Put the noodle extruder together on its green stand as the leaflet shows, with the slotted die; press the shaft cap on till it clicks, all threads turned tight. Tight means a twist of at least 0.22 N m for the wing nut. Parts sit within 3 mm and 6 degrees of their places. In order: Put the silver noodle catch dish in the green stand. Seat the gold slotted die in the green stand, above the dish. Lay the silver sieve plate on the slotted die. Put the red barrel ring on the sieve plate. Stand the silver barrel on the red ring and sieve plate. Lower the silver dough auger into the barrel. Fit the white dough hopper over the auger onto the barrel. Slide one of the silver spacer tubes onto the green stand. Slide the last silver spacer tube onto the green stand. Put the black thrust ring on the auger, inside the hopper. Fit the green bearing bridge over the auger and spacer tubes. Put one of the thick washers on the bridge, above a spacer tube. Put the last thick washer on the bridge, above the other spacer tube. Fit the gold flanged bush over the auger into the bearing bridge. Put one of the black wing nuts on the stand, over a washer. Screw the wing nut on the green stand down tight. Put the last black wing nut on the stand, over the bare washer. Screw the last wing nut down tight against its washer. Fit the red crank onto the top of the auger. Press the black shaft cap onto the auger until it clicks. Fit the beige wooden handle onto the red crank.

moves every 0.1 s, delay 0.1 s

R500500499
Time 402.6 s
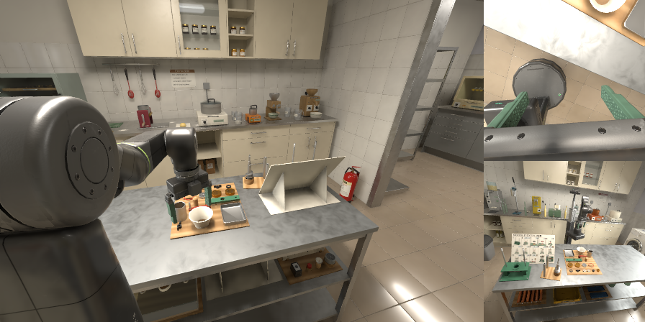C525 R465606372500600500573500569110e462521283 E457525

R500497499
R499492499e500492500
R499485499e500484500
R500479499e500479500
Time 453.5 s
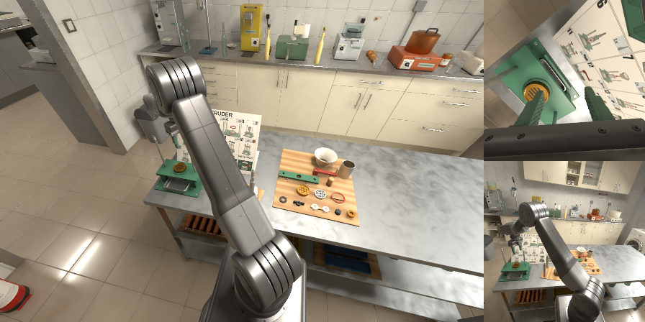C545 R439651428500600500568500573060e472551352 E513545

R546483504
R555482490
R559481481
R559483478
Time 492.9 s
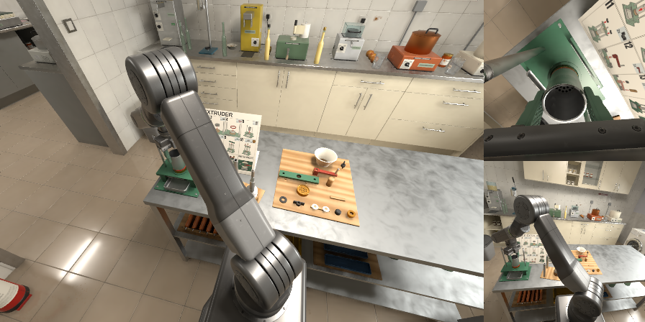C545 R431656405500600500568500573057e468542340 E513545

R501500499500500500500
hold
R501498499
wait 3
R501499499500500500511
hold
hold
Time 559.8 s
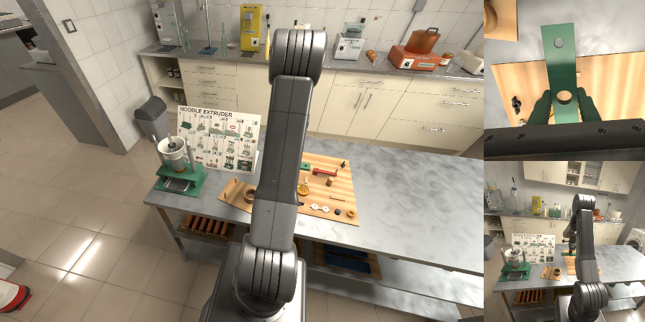C545 R552661404500600500526500597037e525532346 E513545

R453458500
R453458500
R453457500
R452458499
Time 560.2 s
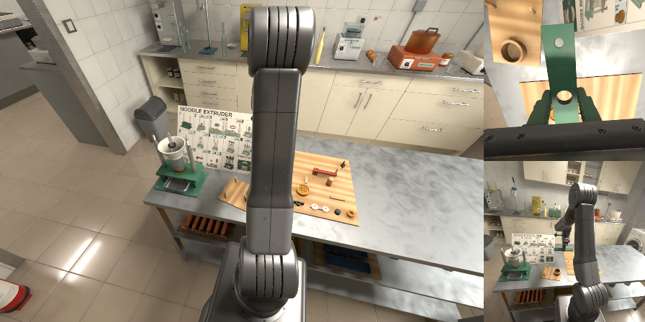C545 R532643405500600500525500597037e515524334 E513545

R450461499
R448464500500499500500
R446467501
R444471500500499501500
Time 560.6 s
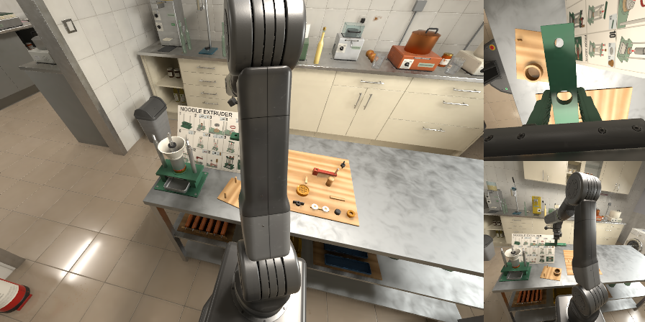C545 R510627405501600500525500597037e508520325 E513545

R443474499
R441478500
R440482500
R439486500
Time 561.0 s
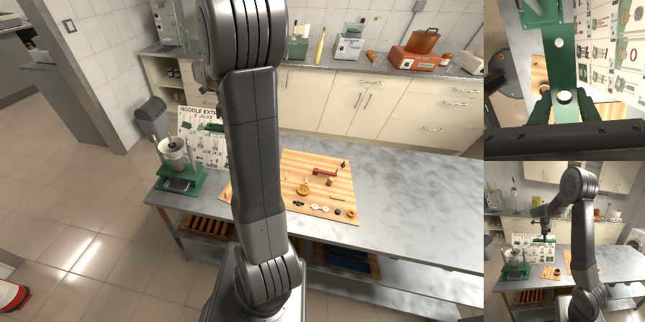C545 R485617405501600500524500597037e500520322 E513545

R438489500500499501500
R438492500
R438494499
R439494499
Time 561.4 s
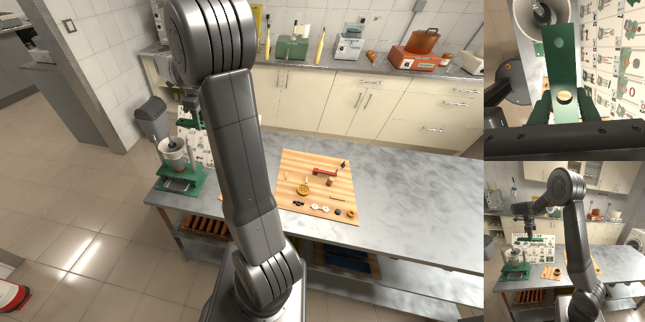C545 R458613405500600500523500597037e489524325 E513545

R442494500500499500500
R453498500
R466504499
R482510499
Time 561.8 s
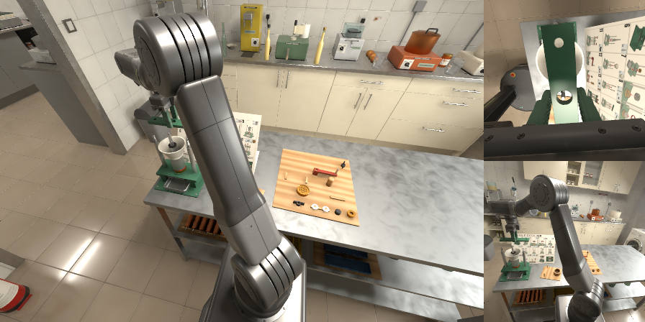C545 R435612406501600500523500597037e479529328 E513545

R492514499
R498510499
hold
hold
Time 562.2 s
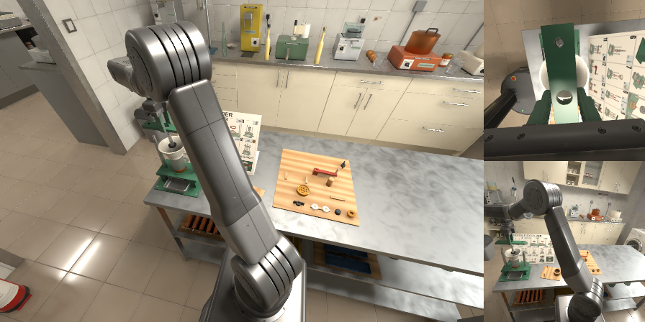C545 R431617405500600500523500597037e477531329 E513545

hold
hold
R502498499
R503498498
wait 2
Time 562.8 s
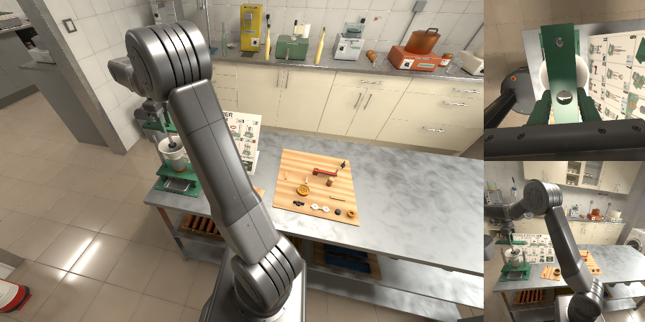C545 R432617405500600500523500597037e477531329 E513545

hold
R500510499
R500520499
R500521499
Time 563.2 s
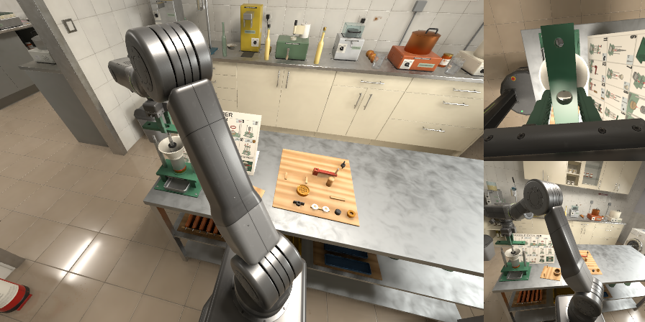C545 R431620405500600500523500597037e476532330 E513545

R500517499500500501500
R501513499
R501509499
R501504499
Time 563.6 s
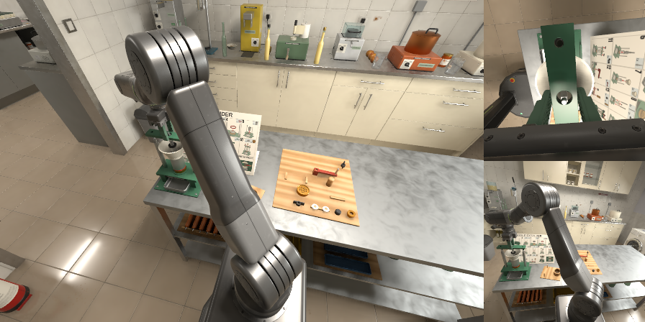C545 R431627405500600500523500597037e475533332 E513545

hold
hold
R501505499
R501512499
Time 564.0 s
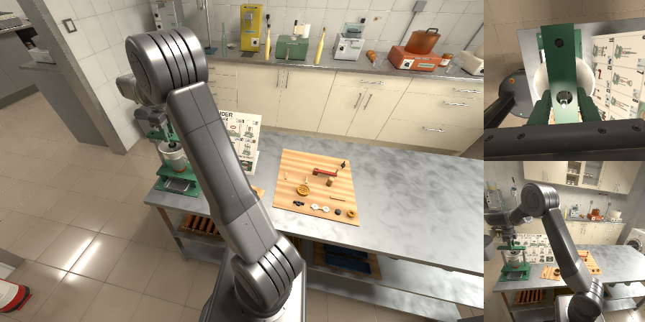C545 R431628406500600500523500597037e474533332 E513545

R501514499
R501512499
R501509498
R500506498
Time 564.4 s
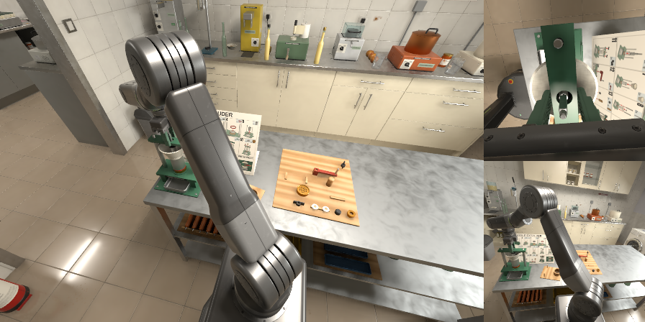C545 R431635406500600500523500597037e473535334 E513545

R500502499
hold
hold
R501499499
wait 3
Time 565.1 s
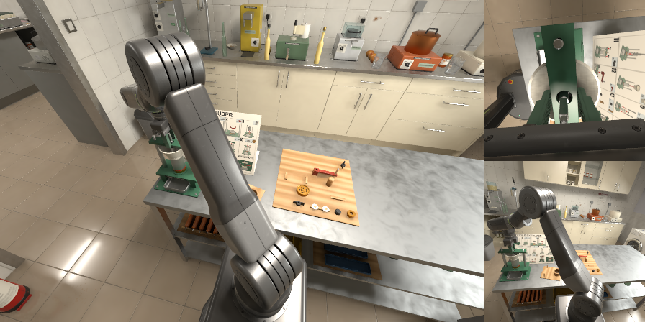C545 R431636405500600500523500597037e473535334 E513545

hold
hold
hold
hold
R501499499500500500511
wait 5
R500489499
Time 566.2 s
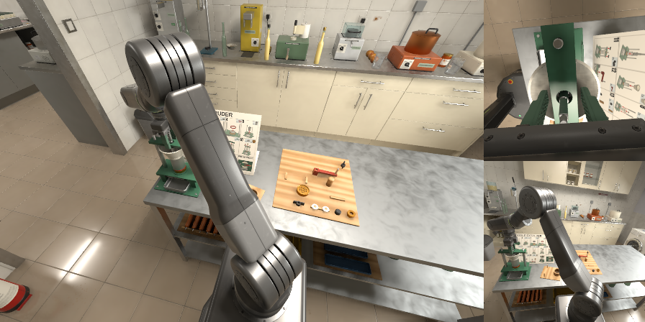C545 R431636405500600500523500597048e473535334 E513545

R500478499
R501465499
R502457499
R506456497
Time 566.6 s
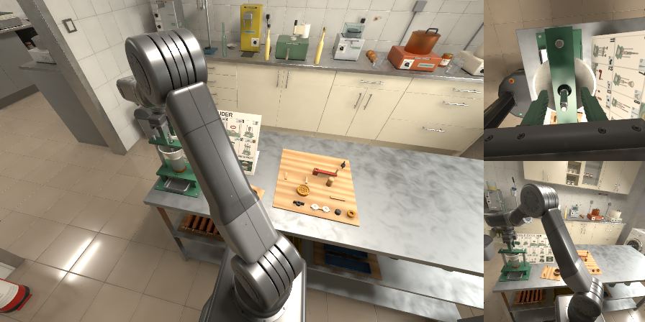C545 R431625406500600500523500597048e476532330 E513545

R513461495500500500490
R524476493
R534491490
R545506487
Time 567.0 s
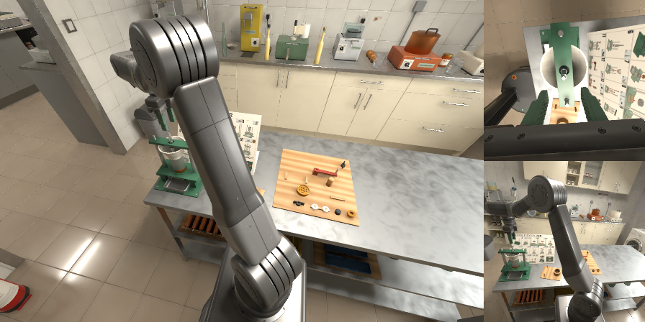C545 R439612404500600500523500597040e483526325 E513545

R554516484
R559521483
R559521483500501499500
R558521483
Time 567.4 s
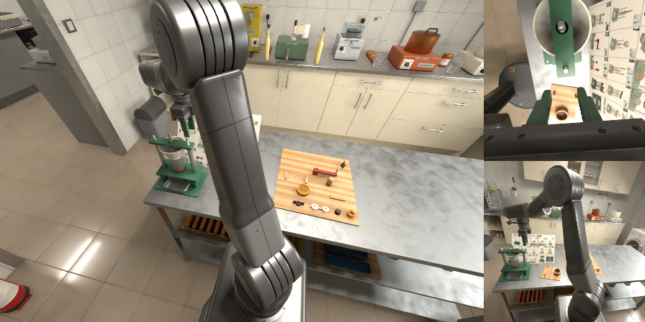C545 R462619397499600500523500597038e495520319 E513545

R558521483
R559521483
R559521483
R558520483
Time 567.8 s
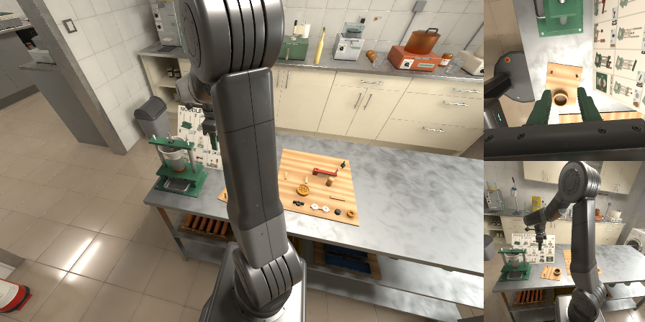C545 R487629390500600500523500597038e504517315 E513545

R558521483500501500500
R558521484
R559521484
R559521484
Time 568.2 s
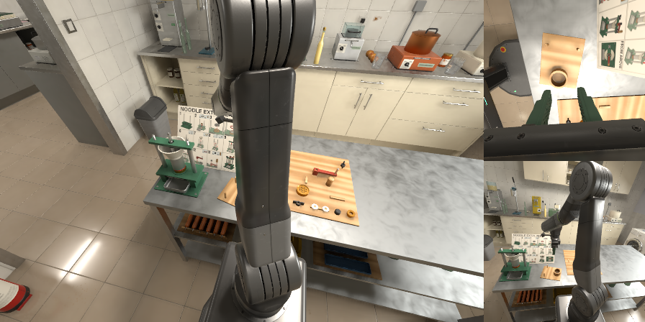C545 R512638383499600500524501597038e511517316 E513545

R558521483
R558521484
R559522484500501499500
R559522484
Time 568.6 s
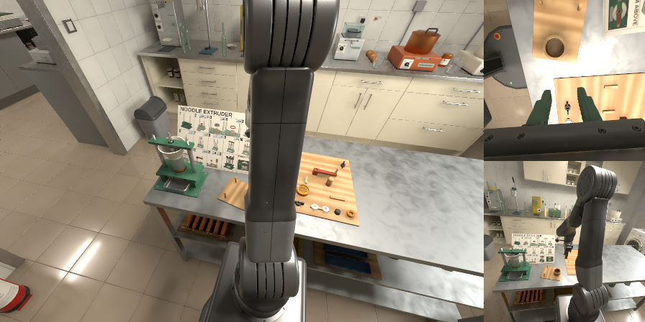C545 R537647376499600500524501597038e520518321 E513545

R558521484
R558521484
R558522484
R554522486
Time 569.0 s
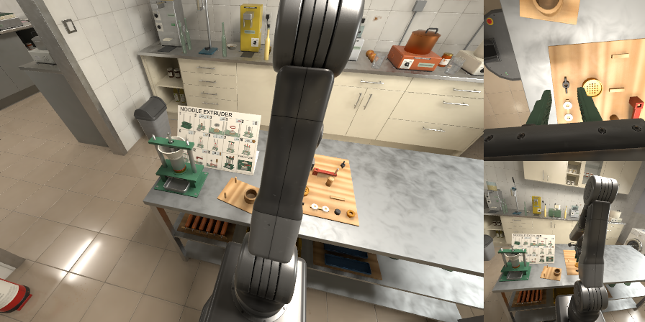C545 R562657369499600500525501597038e534523328 E513545

R547524488
R536530491
R526536494
R514534496500501499500
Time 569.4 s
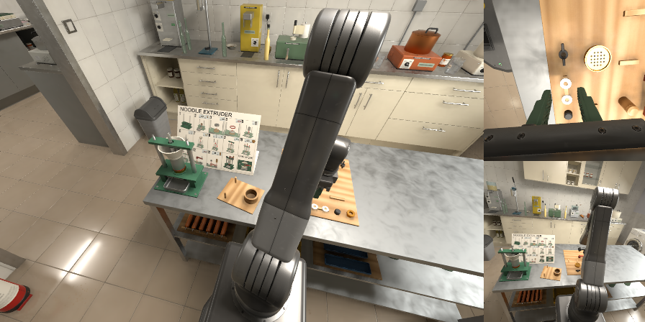C545 R580669364499600500525501597038e548531337 E513545

R505526498
R501513500501500499500
hold
R499499499
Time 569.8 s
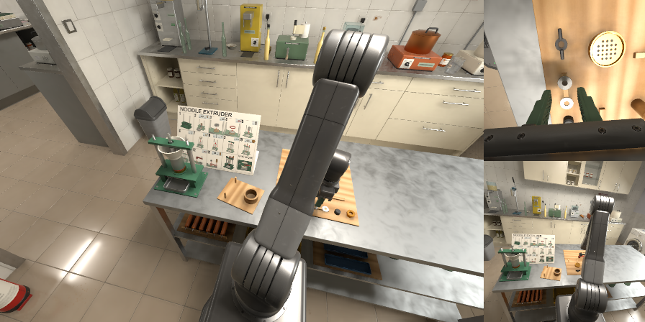C545 R583679363500600500526500597038e552536341 E513545

hold
hold
hold
R498500500
hold
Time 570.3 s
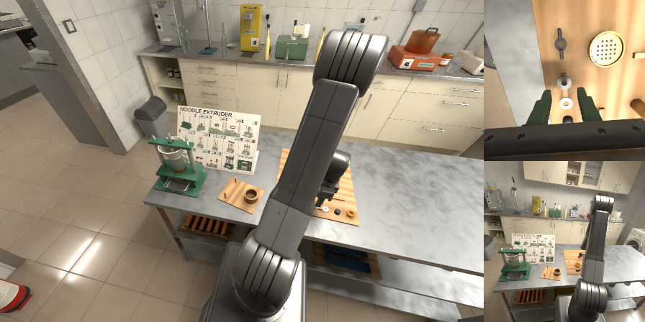C545 R583679363500600500526500597038e551536342 E513545

hold
R499499499
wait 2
R499510499
R499521499
R499526500
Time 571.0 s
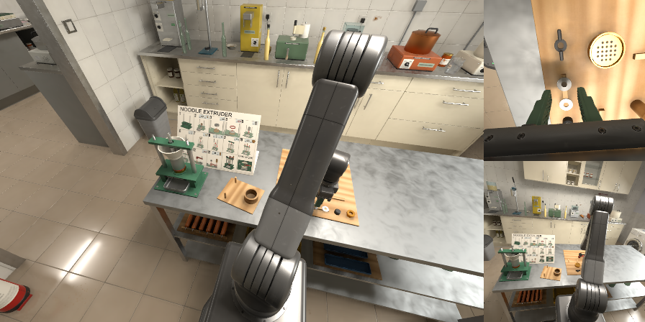C545 R583682363500600500526500597038e553539345 E513545

R499523500
R499514499
hold
hold
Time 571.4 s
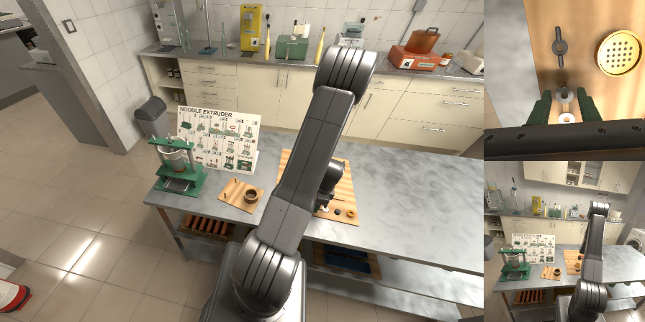C545 R582690363500600500526500597038e556544349 E513545

R500499499500500499485
hold
hold
hold
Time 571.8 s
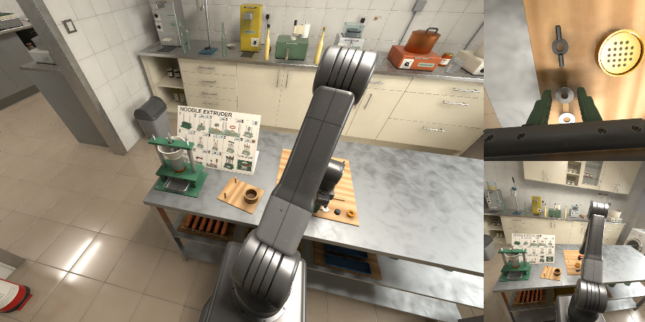C545 R583690363500600500526500597027e556544350 E513545

hold
hold
R499489500
R496478500
R487469502
